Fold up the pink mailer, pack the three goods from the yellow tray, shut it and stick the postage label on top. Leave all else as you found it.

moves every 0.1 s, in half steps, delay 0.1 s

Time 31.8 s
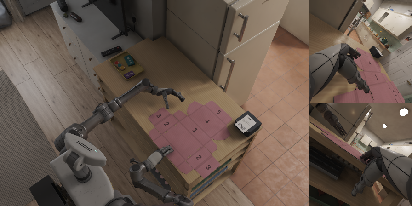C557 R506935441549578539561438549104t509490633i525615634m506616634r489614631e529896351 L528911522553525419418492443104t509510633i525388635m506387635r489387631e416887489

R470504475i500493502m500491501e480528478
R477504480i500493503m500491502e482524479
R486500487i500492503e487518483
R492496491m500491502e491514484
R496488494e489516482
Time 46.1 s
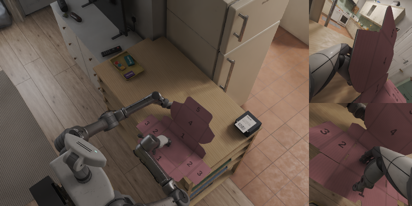C557 R501922449492599491572512568083t510501634i525601635m507600635r489602631e523897360 L541913493542529414410500456098t510502634i525388635m506387635r489387631e422895480

R495524496489498515500m503498503 L485498489t499505499
R495522496489498515500 L486496487504504501500
R493522496489498513500m503499503 L490494486506506502500
R493524496490498511500m502500503 L493494489
hold
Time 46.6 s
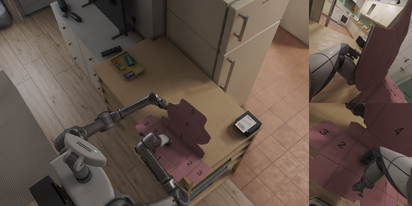C557 R501921449487598487571518568082t510501634i525600636m507599635r489602631e524896361 L537912491540533414409500458096t510500634i525388635m506387635r489387631e417897480

Rm502501503
Ri500502500m502502503 L498500499499500502500
hold
Rt501504500
Rt503520500m502502502
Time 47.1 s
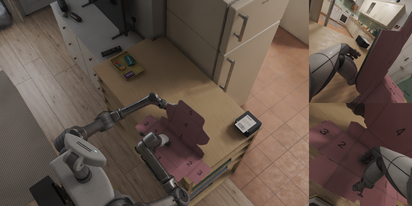C557 R501921449487598487571519568082t510501634i525600636m507599636r489602631e524896362 L537912490540533414409500458097t510501634i525388635m506387635r489387631e417897480

Rt506535500
Rt506537498
Rt508541488
Rt509541480
Rt508537476
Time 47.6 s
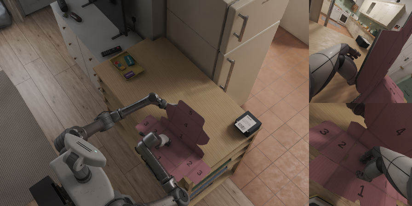C557 R501921449487598487571519568035t519549629i525601636m507599636r489602631e523896362 L537912490540533414409500458097t510501634i525388635m506387635r489387631e417897480

Rt508531473
Rt506522477
hold
hold
hold
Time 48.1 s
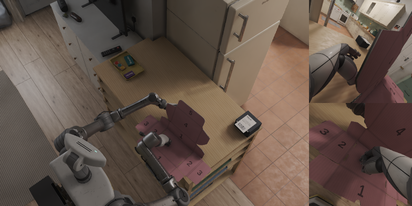C557 R501921449487598487571519568000t528588598i525601635m507600635r489602631e524896362 L537912490540533414409500458097t510501634i525388635m506387635r489387631e417897480

hold
hold
hold
hold
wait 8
R494528494496500505500 L499500496
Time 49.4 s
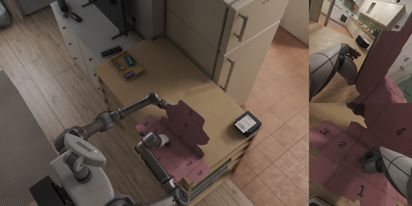C557 R501921449487598487571519568000t528588598i525601635m507600635r489602631e523896362 L537912490540533414409500458097t510501634i525388635m506387635r489387631e417897480

R492530493502500501500 L499498491
R491534490506498496500 L498498489
R491536490509496492500 L498500487
R492540491514496490500e503514467 L496500486500500500500
R492544491517496487500 L496500486502502501500
